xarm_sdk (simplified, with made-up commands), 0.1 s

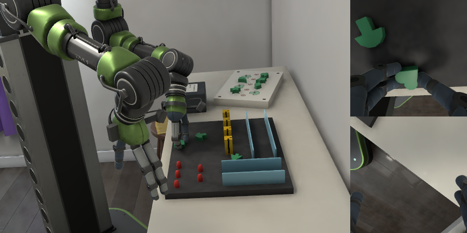R 665 -124 175, 0 0 -100, 100 0 0, 126, tips 0 -75 146, 12 74 147, -12 74 147. L 416 179 35, 0 0 -100, 63 -78 0, 20, tips 0 19 145, 12 -19 146, -12 -18 146. Base. Camera 1334 -499 656, -73 53 -42, 63 77 -11
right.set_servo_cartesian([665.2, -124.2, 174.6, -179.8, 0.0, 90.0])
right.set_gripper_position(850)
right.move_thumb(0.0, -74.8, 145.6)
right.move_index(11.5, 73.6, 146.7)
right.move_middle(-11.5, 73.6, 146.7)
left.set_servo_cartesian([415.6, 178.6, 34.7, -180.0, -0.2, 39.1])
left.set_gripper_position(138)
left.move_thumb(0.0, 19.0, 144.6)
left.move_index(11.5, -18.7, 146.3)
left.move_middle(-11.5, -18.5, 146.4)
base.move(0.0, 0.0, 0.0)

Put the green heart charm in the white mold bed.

right.set_servo_cartesian([665.2, -124.3, 174.4, -179.8, 0.0, 90.0])
left.set_servo_cartesian([415.7, 179.5, 40.1, -180.0, -0.2, 39.1])
left.set_gripper_position(40)
left.move_thumb(0.0, -1.0, 136.5)
left.move_index(11.5, -3.3, 140.7)
left.move_middle(-11.5, -0.6, 139.5)
base.move(0.1, -0.2, 0.0)
